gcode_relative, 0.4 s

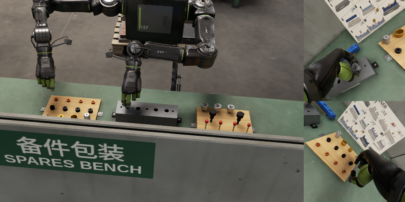R 454 -409 892, 0 0 -100, 96 27 0, 12, tips 17 28 106, 18 66 108, 6 43 74, -10 40 66, -22 39 60. L 504 -78 893, 0 -2 -100, -100 0 0, 22, tips 15 -28 124, 24 -64 125, 6 -64 125, -10 -43 56, -21 -38 54. Base. Camera 1545 74 1869, -73 -3 -68, -8 100 4

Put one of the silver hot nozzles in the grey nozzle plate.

T2 G91 G1 X0.2 Y-0.2 Z-17.9 A0.0 B0.0 C0.0 S6.8
